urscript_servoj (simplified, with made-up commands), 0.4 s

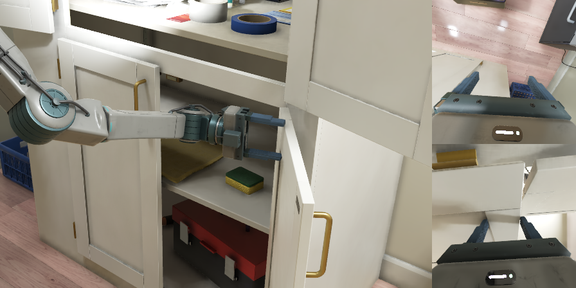R joints 9 39 58 -59 -61 18, 496 -835 873, 17 -99 0, 0 0 100, 71. L joints 21 0 76 0 -97 0, 599 239 737, 0 0 -100, 0 100 0, 110. Torso joints 797. Camera -563 -1242 1406, 79 42 -44, 48 -88 3
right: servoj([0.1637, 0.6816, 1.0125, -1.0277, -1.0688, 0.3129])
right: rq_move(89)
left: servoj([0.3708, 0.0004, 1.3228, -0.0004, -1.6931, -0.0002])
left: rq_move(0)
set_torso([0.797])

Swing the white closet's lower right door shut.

right: servoj([0.0932, 0.7728, 0.9667, -1.1424, -0.7388, 0.5134])
right: rq_move(113)
left: servoj([0.3732, 0.0011, 1.3175, 0.0005, -1.6911, -0.0002])
